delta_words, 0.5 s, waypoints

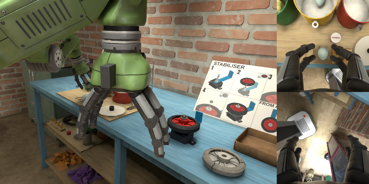R -21 176 309, 2 100 4, 94 -1 -35, 126, tips 18 -74 147, 18 74 147, -18 74 147, -18 -74 147. L -271 303 1042, 24 94 25, 74 0 -68, 43, tips 18 30 147, 18 -29 147, -18 -29 147, -18 29 147. Base. Camera 396, 1 29 96, 100 -4 0

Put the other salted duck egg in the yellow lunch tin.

R right 1 L down 50 ccw 4 open 8t500504500i500496500m500496500r500504500 B500500500
